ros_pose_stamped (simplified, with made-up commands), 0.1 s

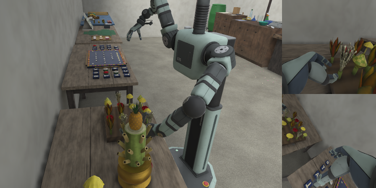R 182 -546 1159, 0 0 -100, 100 0 0, 81, tips 13 -10 103, 18 89 104, 3 90 105, -11 90 102. L 477 -4 790, -10 -81 -57, -99 13 -1, 16, tips 12 -19 104, 13 -59 105, 5 -37 62, -8 -34 56. Base. Camera 803 849 1513, -39 -79 -47, -90 43 3
right_pose: {position: {x: 0.1817, y: -0.5463, z: 1.1588}, orientation: {x: -0.707, y: -0.707, z: 0.000, w: 0.001}}
right_gripper: {position: 0.0806}
right_thumb: {thumb_x: 0.0125, thumb_y: -0.0103, thumb_z: 0.1033}
right_index: {index_x: 0.0178, index_y: 0.0890, index_z: 0.1043}
right_middle: {middle_x: 0.0033, middle_y: 0.0896, middle_z: 0.1053}
right_ring: {ring_x: -0.0106, ring_y: 0.0899, ring_z: 0.1022}
left_pose: {position: {x: 0.4770, y: -0.0040, z: 0.7898}, orientation: {x: 0.583, y: -0.668, z: 0.307, w: 0.347}}
left_gripper: {position: 0.0161}
left_thumb: {thumb_x: 0.0124, thumb_y: -0.0190, thumb_z: 0.1041}
left_index: {index_x: 0.0128, index_y: -0.0589, index_z: 0.1048}
left_middle: {middle_x: 0.0050, middle_y: -0.0365, middle_z: 0.0624}
left_ring: {ring_x: -0.0083, ring_y: -0.0337, ring_z: 0.0560}
base: {forward: 0.0000, left: 0.0000, turn_left: 0.000}

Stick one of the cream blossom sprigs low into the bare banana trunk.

right_pose: {position: {x: 0.1817, y: -0.5465, z: 1.1588}, orientation: {x: -0.707, y: -0.707, z: 0.000, w: 0.001}}
left_pose: {position: {x: 0.4749, y: -0.0166, z: 0.7792}, orientation: {x: 0.586, y: -0.665, z: 0.308, w: 0.345}}
left_gripper: {position: 0.0164}
left_thumb: {thumb_x: 0.0123, thumb_y: -0.0188, thumb_z: 0.1041}
left_index: {index_x: 0.0125, index_y: -0.0591, index_z: 0.1048}
left_middle: {middle_x: 0.0048, middle_y: -0.0366, middle_z: 0.0617}
left_ring: {ring_x: -0.0082, ring_y: -0.0334, ring_z: 0.0559}
